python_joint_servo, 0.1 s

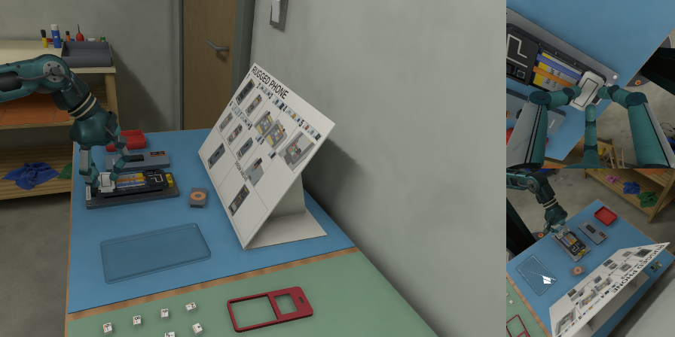R joints -11 -5 98 -21 -60 -145, 409 28 51, -1 1 -100, -94 33 2, 29, tips 0 -26 152, 18 11 152, -18 10 151. Torso joints 814. Base. Camera 178 -693 498, 61 62 -49, 75 -66 9
arm.servo_j([-0.184, -0.080, 1.711, -0.368, -1.049, -2.529])
arm.gripper.move(0.029)
arm.move_thumb(0.000, -0.026, 0.152)
arm.move_index(0.018, 0.011, 0.152)
arm.move_middle(-0.018, 0.010, 0.151)
torso.move(0.814)
base.move(0.000, 0.000, 0.000)

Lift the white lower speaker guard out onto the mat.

arm.servo_j([-0.169, -0.053, 1.698, -0.331, -1.094, -2.564])
arm.gripper.move(0.012)
arm.move_thumb(0.000, -0.011, 0.147)
arm.move_index(0.005, 0.003, 0.145)
arm.move_middle(-0.006, 0.004, 0.145)
